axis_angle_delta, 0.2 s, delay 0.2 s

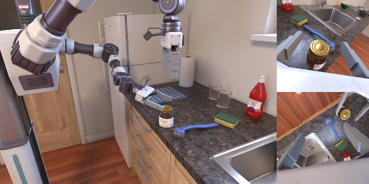R 521 -337 1226, 0 0 -100, 27 96 0, 104. L 578 -222 1033, 62 -74 -26, -76 -65 0, 104. Camera 190 -880 1399, 33 87 -37, 93 -37 -3

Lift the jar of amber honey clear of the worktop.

right position: 0.0 0.0 0.0
left position: 1.2 -1.5 -6.1; rotation: 0.73 0.60 -0.33 0.1
